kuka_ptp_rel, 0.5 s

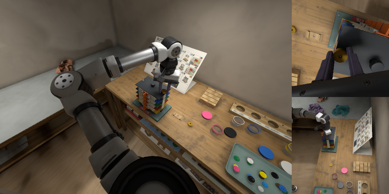R joints -57 100 77 113 75 98 125, 679 -8 188, 0 0 -100, 5 100 0, 26. Torso joints 602. Base. Head 10 47. Camera 248 13 593, 67 11 -73, 17 -99 0

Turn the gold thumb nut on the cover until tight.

PTP_REL {A1 -0.13, A2 0.76, A3 0.35, A4 -0.03, A5 -0.54, A6 -0.61, A7 -6.17}
GRIP(41.5)
